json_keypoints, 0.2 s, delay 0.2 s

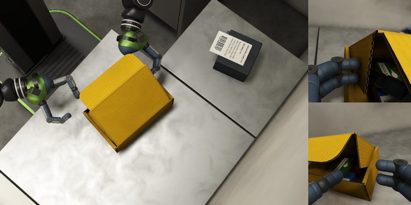R 419 -124 908, 93 29 -24, 26 -95 -15, 46, tips 0 -32 130, 12 31 131, -12 31 130. L 513 90 881, 88 -35 -32, -33 -94 12, 1, tips 0 10 129, 12 -8 131, -12 -8 130. Base. Camera 764 -189 2030, -16 19 -97, 76 65 1
{"right": {"points": [308.0, -158.7, 937.3, 410.5, -92.4, 913.3, 427.7, -155.0, 903.4], "thumb": [0.0, -32.0, 129.7], "index": [11.5, 30.7, 130.7], "middle": [-11.5, 30.9, 130.4]}, "left": {"points": [407.3, 132.2, 920.3, 509.1, 80.0, 882.6, 516.1, 99.6, 880.1], "thumb": [0.0, 9.6, 128.9], "index": [11.5, -8.5, 130.8], "middle": [-11.5, -8.4, 130.0]}, "base": [0.0, 0.0, 0.000]}

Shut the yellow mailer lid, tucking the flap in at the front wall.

{"right": {"points": [313.9, -193.7, 1029.8, 358.7, -109.8, 949.2, 403.0, -160.7, 949.1], "thumb": [0.0, -32.8, 129.8], "index": [11.5, 31.7, 130.6], "middle": [-11.5, 31.8, 130.3]}, "left": {"points": [407.2, 132.1, 919.4, 509.0, 80.1, 881.6, 515.7, 98.8, 879.2], "thumb": [0.0, 5.5, 126.0], "index": [11.5, -6.0, 129.8], "middle": [-11.5, -3.8, 127.7]}}
